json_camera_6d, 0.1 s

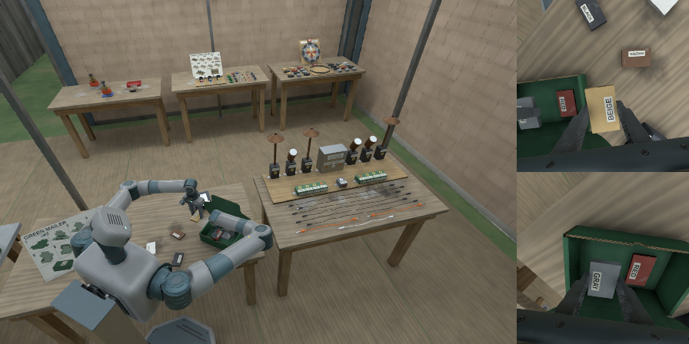R -192 387 1692, 16 52 84, -90 -28 35, 54. L -390 278 1709, 1 76 65, -91 -27 33, 54. Base. Camera 1474, -1 -76 -65
{"right": {"position": [-0.192, 0.387, 1.692], "rotation": [-0.415, 0.804, -0.425, -0.896, -0.279, 0.346], "gripper": 0.054}, "left": {"position": [-0.390, 0.278, 1.709], "rotation": [-0.423, 0.591, -0.687, -0.906, -0.267, 0.327], "gripper": 0.054}, "base": [0.000, 0.000, 0.000]}

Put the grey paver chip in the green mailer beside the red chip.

{"right": {"position": [-0.193, 0.420, 1.725], "rotation": [-0.409, 0.826, -0.388, -0.896, -0.283, 0.343], "gripper": 0.044}, "left": {"position": [-0.391, 0.277, 1.709], "rotation": [-0.423, 0.592, -0.686, -0.906, -0.267, 0.328], "gripper": 0.044}, "base": [0.000, 0.000, 0.000]}
